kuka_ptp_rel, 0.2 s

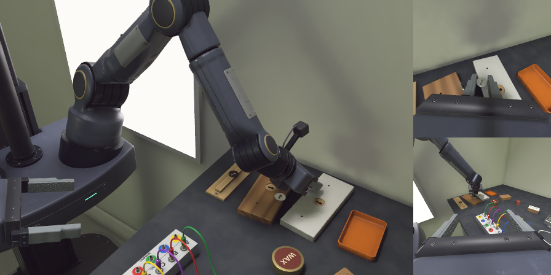R joints 12 11 3 134 84 53 29, 394 -71 192, 41 88 -24, 91 -41 7, 110. L joints -5 45 -19 92 101 -51 124, 554 425 38, 21 72 -66, 96 -28 0, 24. Torso joints 436. Camera 900 -249 675, -58 57 -58, 70 71 -1

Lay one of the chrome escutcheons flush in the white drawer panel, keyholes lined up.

L: PTP_REL {A1 -0.30, A2 -2.21, A3 -0.48, A4 3.26, A5 -4.95, A6 4.17, A7 -0.39}
L: GRIP(20.9)
